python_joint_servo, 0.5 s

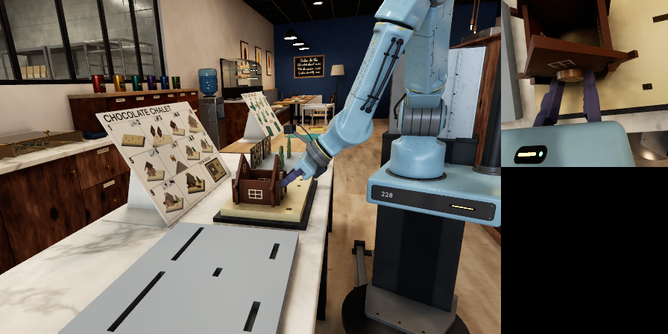R joints -10 37 -31 136 -136 33 -5, 449 -228 899, 27 -70 -66, -93 -36 0, 29. Torso joints 505. Base. Camera 1069 142 1132, -76 -59 -27, -61 79 -5
arm.servo_j([-0.172, 0.644, -0.541, 2.381, -2.376, 0.568, -0.079])
arm.gripper.move(0.029)
torso.move(0.505)
base.move(0.000, 0.000, 0.000)

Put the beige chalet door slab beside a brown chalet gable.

arm.servo_j([-0.152, 0.676, -0.519, 2.376, -2.403, 0.591, -0.056])
arm.gripper.move(0.027)
